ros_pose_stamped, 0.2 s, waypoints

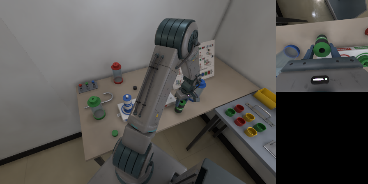R 50 -465 940, 0 1 -100, 50 87 1, 51. Base. Head -52 49. Camera -29 87 1610, 40 -52 -76, -79 -61 0
pose: {position: {x: 0.0503, y: -0.4651, z: 0.9401}, orientation: {x: -0.258, y: -0.966, z: -0.004, w: 0.001}}
gripper: {position: 0.0512}
base: {forward: 0.0000, left: 0.0000, turn_left: 0.000}
head: {pan: -0.910, tilt: 0.855}

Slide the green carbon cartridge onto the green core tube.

pose: {position: {x: 0.0722, y: -0.4516, z: 0.9716}, orientation: {x: -0.258, y: -0.966, z: -0.003, w: 0.001}}
gripper: {position: 0.0453}
head: {pan: -0.908, tilt: 0.855}
